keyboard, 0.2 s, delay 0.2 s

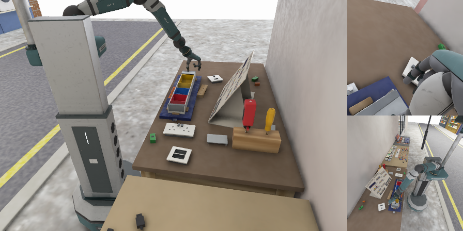R 120 599 1511, -5 99 12, 97 2 24, 41, tips 15 8 124, 15 86 126, 6 44 74. Base. Camera 688, -2 54 84, 100 3 0

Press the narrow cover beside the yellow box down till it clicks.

> f6
